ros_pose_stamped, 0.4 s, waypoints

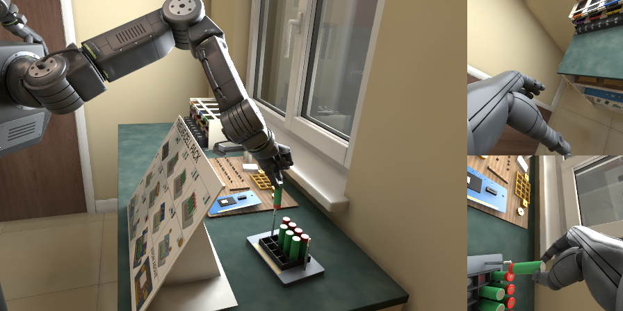R 199 -677 167, -2 -42 -91, 99 -10 2, 6, tips 12 26 104, 13 52 105, 5 37 55, -8 35 50, -18 34 45. L 446 227 348, 0 0 -100, -100 0 0, 81, tips 13 10 103, 18 -89 104, 3 -90 105, -11 -90 102, -24 -88 86. Base. Camera -478 -746 500, 90 24 -38, 28 -96 6
right_pose: {position: {x: 0.1991, y: -0.6768, z: 0.1668}, orientation: {x: 0.725, y: 0.654, z: -0.154, w: 0.153}}
right_gripper: {position: 0.0062}
right_thumb: {thumb_x: 0.0124, thumb_y: 0.0257, thumb_z: 0.1043}
right_index: {index_x: 0.0129, index_y: 0.0521, index_z: 0.1053}
right_middle: {middle_x: 0.0050, middle_y: 0.0369, middle_z: 0.0553}
right_ring: {ring_x: -0.0080, ring_y: 0.0345, ring_z: 0.0495}
right_little: {little_x: -0.0180, little_y: 0.0342, little_z: 0.0451}
left_pose: {position: {x: 0.4462, y: 0.2275, z: 0.3479}, orientation: {x: 0.707, y: -0.707, z: -0.001, w: 0.001}}
left_gripper: {position: 0.0806}
left_thumb: {thumb_x: 0.0126, thumb_y: 0.0104, thumb_z: 0.1033}
left_index: {index_x: 0.0178, index_y: -0.0891, index_z: 0.1042}
left_middle: {middle_x: 0.0034, middle_y: -0.0896, middle_z: 0.1052}
left_ring: {ring_x: -0.0106, ring_y: -0.0901, ring_z: 0.1021}
left_little: {little_x: -0.0237, little_y: -0.0879, little_z: 0.0857}
base: {forward: 0.0000, left: 0.0000, turn_left: 0.000}

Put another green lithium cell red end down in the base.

right_pose: {position: {x: 0.1788, y: -0.6887, z: 0.1656}, orientation: {x: 0.739, y: 0.640, z: -0.154, w: 0.147}}
right_gripper: {position: 0.0000}
right_thumb: {thumb_x: 0.0124, thumb_y: 0.0323, thumb_z: 0.1029}
right_index: {index_x: 0.0138, index_y: 0.0456, index_z: 0.1035}
right_middle: {middle_x: 0.0049, middle_y: 0.0368, middle_z: 0.0560}
right_ring: {ring_x: -0.0080, ring_y: 0.0345, ring_z: 0.0498}
right_little: {little_x: -0.0178, little_y: 0.0343, little_z: 0.0452}
left_pose: {position: {x: 0.4463, y: 0.2275, z: 0.3479}, orientation: {x: 0.707, y: -0.707, z: -0.001, w: 0.001}}
base: {forward: 0.0001, left: 0.0000, turn_left: 0.000}
